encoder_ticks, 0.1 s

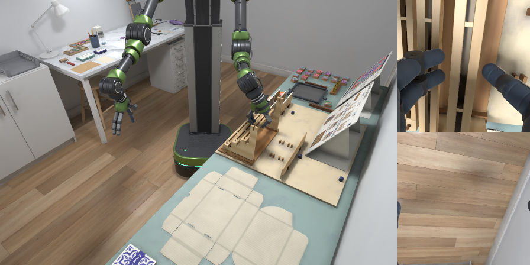R joints 10 53 23 2 -104 3, 692 -326 137, 19 -3 -98, 96 -22 19, 126, tips 0 -75 146, 12 74 147, -12 74 147. L joints 4 29 65 -36 -80 -126, 635 331 141, -18 4 -98, 49 87 -5, 37, tips 0 28 145, 12 -27 147, -12 -26 147. Torso joints 698. Base. Camera 1711 167 914, -78 -10 -61, -10 99 -3
2163,2651,2304,2070,861,2078,126,0,-75,146,12,74,147,-12,74,147,2094,2377,2788,1640,1133,617,37,0,28,145,12,-27,147,-12,-26,147,698,0,0,2048

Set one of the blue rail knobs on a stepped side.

2163,2650,2305,2070,860,2078,126,0,-75,146,12,74,147,-12,74,147,2096,2372,2825,1647,1104,601,38,0,28,145,12,-27,147,-12,-26,147,698,0,0,2048
